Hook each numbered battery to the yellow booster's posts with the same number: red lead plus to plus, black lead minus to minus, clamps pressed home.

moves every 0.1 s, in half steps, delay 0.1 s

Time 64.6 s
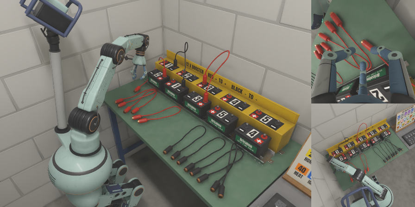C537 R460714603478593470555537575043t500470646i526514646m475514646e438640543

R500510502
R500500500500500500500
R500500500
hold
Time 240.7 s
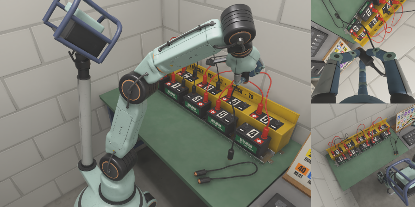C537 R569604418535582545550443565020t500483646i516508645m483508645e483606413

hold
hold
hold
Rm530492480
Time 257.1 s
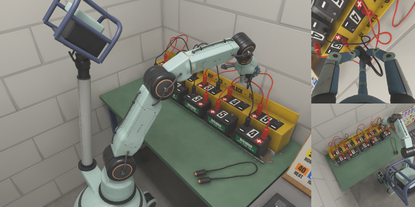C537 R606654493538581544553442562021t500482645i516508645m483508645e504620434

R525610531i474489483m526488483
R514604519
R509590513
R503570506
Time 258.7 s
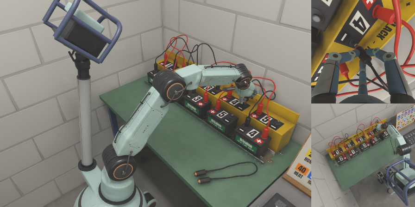C537 R611688501539579547552439560020t500482645i516508645m483508645e508624438

R500518500
R500514500m527488483
R500508500
hold
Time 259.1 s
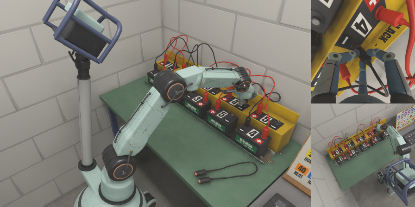C537 R611691501539579547552439560020t500483644i516509645m483508645e509624438

hold
R500510500
R500518500
R502522500
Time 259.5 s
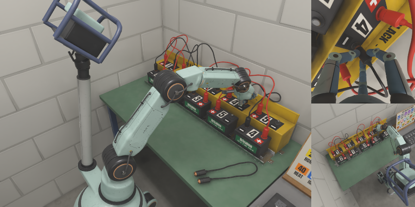C537 R611692501539579547552439560020t500483644i516509645m483509645e509624438

R502526500t500513493m527488483
R502528500
R502532502500500502500
R502530502t500513493i475483483m525483483
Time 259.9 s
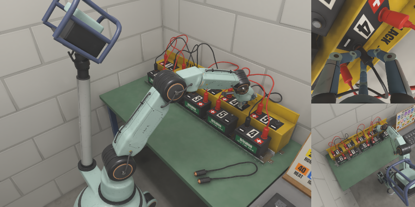C537 R611694501540579548551438559020t500486643i516512645m483512645e509624438

hold
hold
R502530502
R502534502
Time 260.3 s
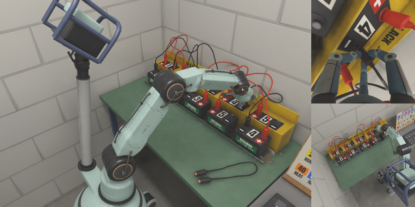C537 R611694501540578548551438559020t500487642i516512645m483513645e509624438

R504530502
hold
hold
hold
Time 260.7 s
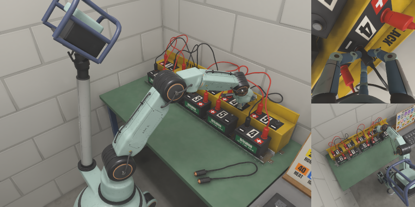C537 R611695501540578548551438559019t500488642i517511645m484512645e509625438

hold
hold
hold
hold
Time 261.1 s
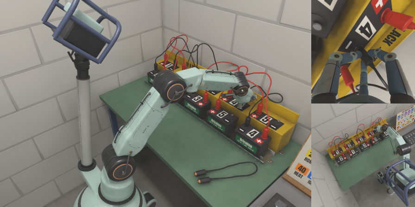C537 R611695501540578548552438559019t500488642i517511645m484512645e509625438

hold
R504524502t500510495i476484485m524483485
R502512502498500502500t500505498i488492494m512492494
R502500500t500499500i500500501m500500501
R502496500500500500500t500498500i502501500m498501500
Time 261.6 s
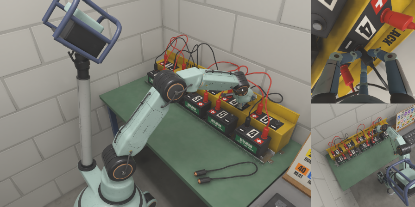C537 R611695501539579547552438559021t500486643i518512646m483513645e509624438

R502490500
R500476500i500501499
R500460500
R495440493
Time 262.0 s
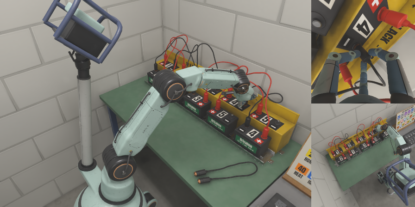C537 R611690501540578548552438559025t500484643i519512646m481513645e507623437

R485422485498500498500t500501499m501500500
R469408465t500496501i501500500m499500500
R453404447498502500500t500493503i502500501m498500501
R442408432498502502500t500492503i503500501
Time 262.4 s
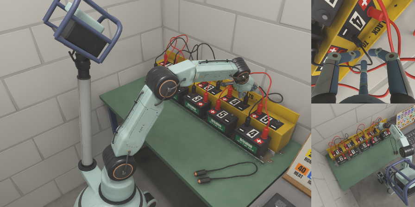C537 R605670494541578547551438559027t500481643i519513646m481513645e498615432

R435418425496500504500t500494503m498500501
R431432419493500505500
R428448415491500509500t500498501
R430490413485502515500m499500500
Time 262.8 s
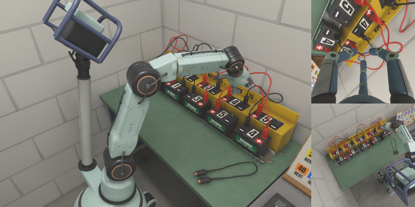C537 R589655476539581543554442561033t500476646i521513646m479513646e482606424

R436534415476506522500t500495500i504502500m495502500
R447572427469512531500
R458596438464518537500
R461604442462520539500
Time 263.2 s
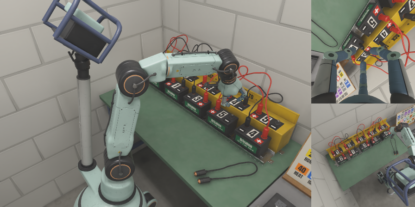C537 R576668459523595523569468565042t500471646i525514646m475515646e478605423

R461600444464520539500
R461594442468520539500
R462588438470520539500
R460584438472520538500
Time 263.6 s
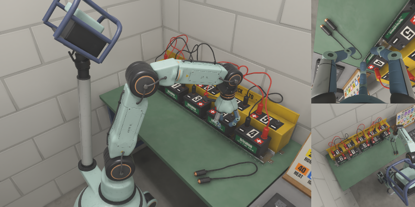C537 R567689445496600498582505557043t500471646i525515646m474515646e487609425

R462580440476522536500
R462578440478524538500
R464578440480524538500
R465574442482524538500
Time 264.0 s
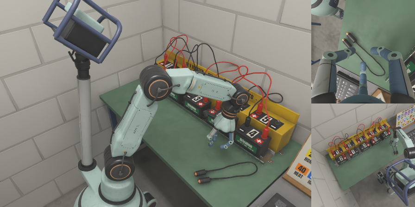C537 R558706432467593485585537539043t500471646i525515646m474515646e499615427

R467570447484524537500
R474556457489520529500
R481538470492514519500
R489520485495506512500
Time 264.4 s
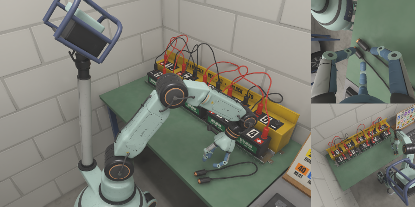C537 R551718422445582484579558522043t500471646i525515646m474515646e511622425

hold
R500500500500500500500
hold
hold
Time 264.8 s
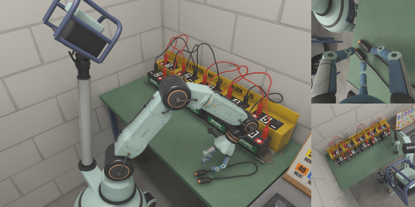C537 R550719422443581484578559521043t500471646i525515646m474515646e512623425

hold
R482506498500502504500
R464512497499506508500
R464526497499506508500
R474540500499504508500
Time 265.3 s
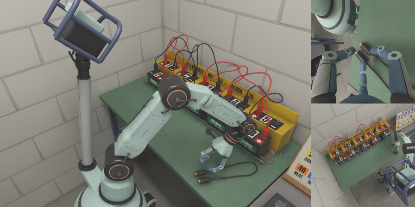C537 R545721421440578485576562519043t500471646i525515646m474515646e512623425

R488540501
R496530502
R498524502
R500524502
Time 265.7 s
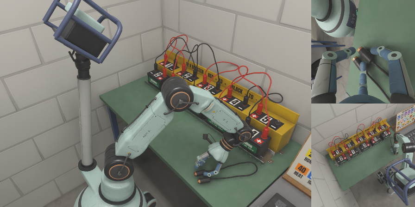C537 R543729421437577486575564518043t500471646i525515646m474515646e515626426

R500522500
R500520500t500505500i496497500m504497500
R500512500t500511500i490494500m509494500
R500508498t500511500m509497501
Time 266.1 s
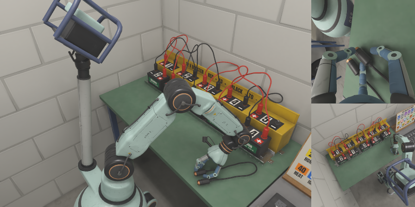C537 R543733422437577486575564518037t500473646i523511646m476511645e517628426

R500506498t500503500i490497501m504501501
R500508498t500505497i497500498m504500498
Rt500507496i497499497m505499497
R498508498t500509496i497500497m506499497
